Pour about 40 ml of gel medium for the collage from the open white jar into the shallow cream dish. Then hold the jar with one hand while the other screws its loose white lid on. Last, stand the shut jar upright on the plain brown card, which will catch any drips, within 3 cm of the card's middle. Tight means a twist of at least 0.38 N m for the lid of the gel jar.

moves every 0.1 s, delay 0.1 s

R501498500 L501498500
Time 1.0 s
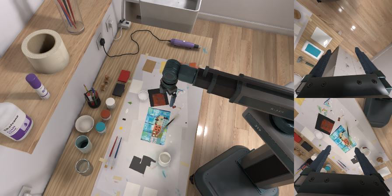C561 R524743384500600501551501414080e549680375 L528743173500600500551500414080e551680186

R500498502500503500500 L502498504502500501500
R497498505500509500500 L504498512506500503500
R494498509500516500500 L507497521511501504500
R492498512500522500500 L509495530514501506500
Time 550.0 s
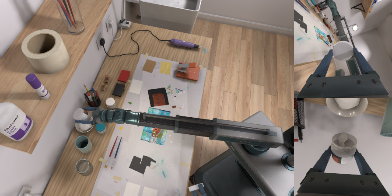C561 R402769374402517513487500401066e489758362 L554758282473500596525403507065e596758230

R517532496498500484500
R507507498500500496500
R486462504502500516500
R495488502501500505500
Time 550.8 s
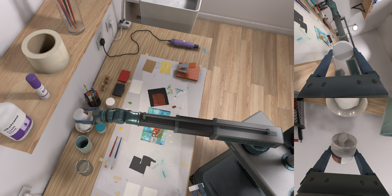C561 R402769374402517513487499401066e489758362 L554758282473500596525403507065e596758230

R517532496498500484500
R507507498499500496500
R486462504502500516500
R495488502501500505500
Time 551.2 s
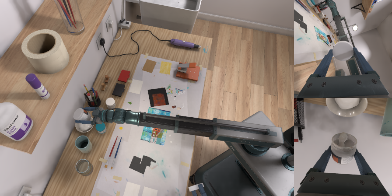C561 R402769374402517513487499401066e489758362 L554758282473500596525403507065e596758230

R517532496498500484500
R507506498500500496500
R486462504502500517500
R495488502500500505500
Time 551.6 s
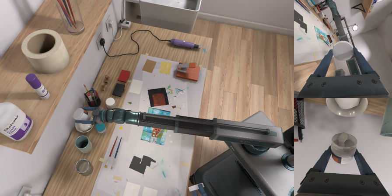C561 R402769374402517513487500401066e489758362 L554758282473500596525403507065e596758230

R517532496498500484500
R507507498500500496500
R486462504502501516500
R495488502501500505500
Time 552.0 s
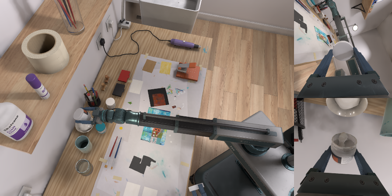C561 R402769374402517513486500401066e489758362 L554758282473500596525403507065e596758230

R517532495498500484500
R507507498499500496500
R486462504502500516500
R495488502501500505500
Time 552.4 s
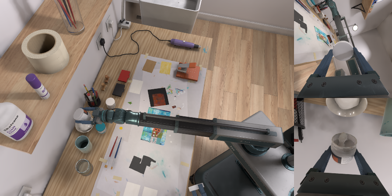C561 R402769374402517513487500401066e489758362 L554758282473500596525403507065e596758230

R517532496498500484500
R507506498499500496500
R486462504502500517500
R495488502501500505500
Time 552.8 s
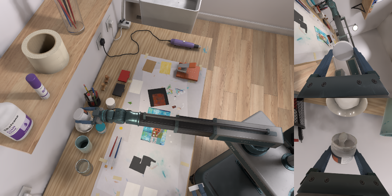C561 R402769374402517513487499401066e489758362 L554758282473500596525403507065e596758230

R516532496498500484500
R507507498500500496500
R486463504502500516500
R495488502500500505500
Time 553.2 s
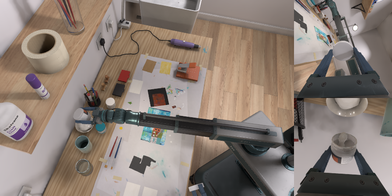C561 R402769374402517513487500401066e489758362 L554758282473500596525403507065e596758230

R516532496498500484500
R507506498500500496500
R486462504502500517500
R495488502500500505500
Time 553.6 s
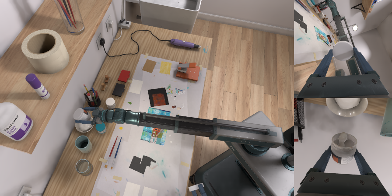C561 R402769374402517513487499401066e489758362 L554758282473500596525403507065e596758230

R517532496498500484500
R507507498500500496500
R486462504502500516500
R495488502501500505500
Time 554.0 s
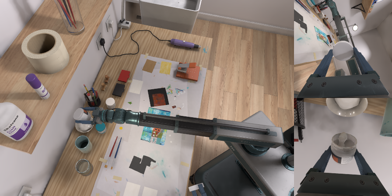C561 R402769374402517513487499401066e489758362 L554758282473500596525403507065e596758230

R517532496498500484500
R507507498499500496500
R485460504502501517500
R488476504502500510500
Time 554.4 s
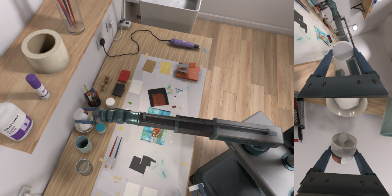C561 R402769374402516513486499401066e488758362 L554758282473500596525403507065e596758230

R506516498499500491500
R512525497498500487500
hold
R502501500
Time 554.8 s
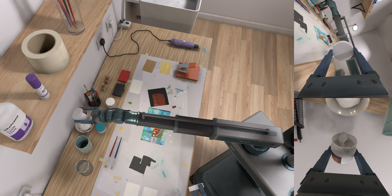C561 R404775374404526513486500401066e489758362 L554758282473500596525403507065e596758230

R501498500
hold
hold
hold
